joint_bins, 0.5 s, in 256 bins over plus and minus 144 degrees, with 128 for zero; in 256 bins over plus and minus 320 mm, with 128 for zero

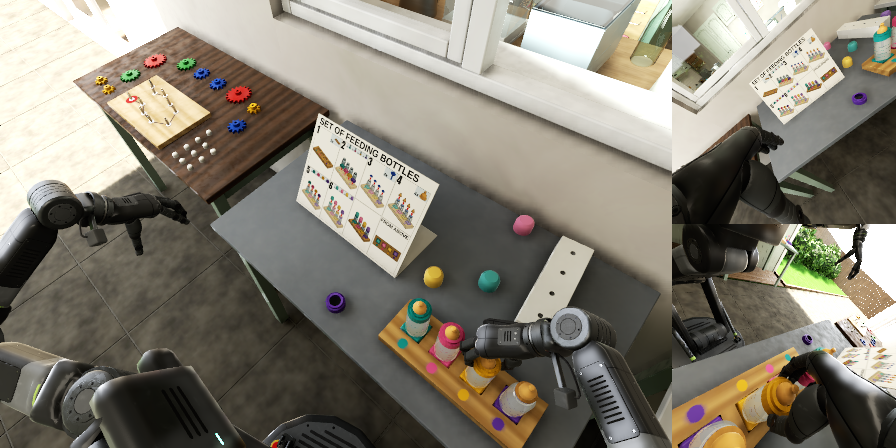R joints 105 67 -111 95 131 -72 -82, 408 -298 142, -1 -1 -100, -18 98 0, 44, tips 15 17 124, 24 76 125, 6 75 125, -10 41 58, -21 40 53. L joints 101 103 -72 118 103 -77 -2, 330 433 294, 0 -1 -100, -94 34 0, 96, tips 15 12 123, 21 -106 124, 4 -106 125, -13 -107 122, -28 -104 102. Torso joints 280. Base. Camera 97 -199 974, 49 33 -81, 45 -89 -10

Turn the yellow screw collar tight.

131 139 126 144 106 148 175 78 128 128 128 128 128 128 128 128 128 128 129 127 128 128 127 128 128 128 128 128 128 128 255 128 128 128 128 128 128 128 128 128 128 128 128 128 128 128 128 128 128 128
